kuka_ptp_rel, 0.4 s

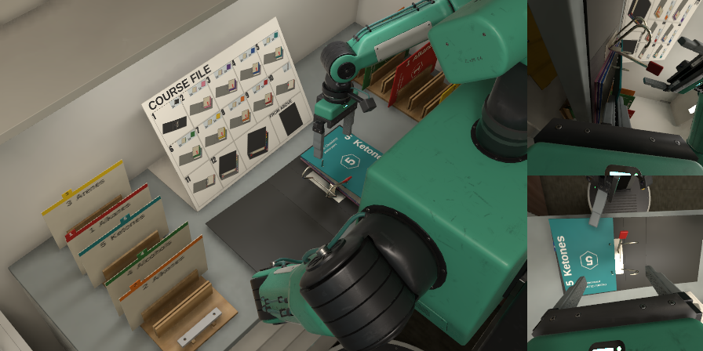R joints 70 52 -98 111 83 -69 53, 458 -216 981, -17 18 -97, -7 98 19, 110. L joints 29 -7 -116 75 -57 -81 21, 338 -240 887, 89 -44 -9, 9 -1 100, 3. Torso joints 835. Base. Camera -86 574 2086, 42 -43 -79, -72 -70 0

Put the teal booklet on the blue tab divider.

R: PTP_REL {A1 0.09, A2 0.16, A3 -0.14, A4 0.27, A5 -0.46, A6 -0.10, A7 -0.99}
R: GRIP(70.0)
L: PTP_REL {A1 -0.32, A2 0.44, A3 -0.23, A4 0.95, A5 -0.36, A6 -0.63, A7 -0.42}
L: GRIP(16.9)
